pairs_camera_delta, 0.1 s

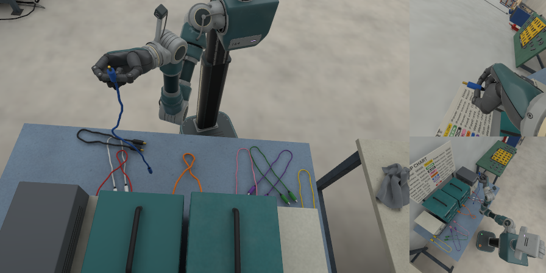R -198 -117 568, -1 73 -68, -100 -7 -5, 2, tips 17 35 105, 18 57 108, 7 46 63, -10 43 56, -22 42 51. Base. Camera 1108, 8 -48 -87

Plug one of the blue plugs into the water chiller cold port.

position x=-1 y=+0 z=+0 grip=-2 thumb thumb_x=+2 thumb_y=+17 thumb_z=-10 index index_x=+4 index_y=-18 index_z=-12 middle middle_x=+0 middle_y=+0 middle_z=+0 ring ring_x=+0 ring_y=+0 ring_z=+0 little little_x=+0 little_y=+0 little_z=+0 | base forward=+0 left=+0 turn_left=+0.0
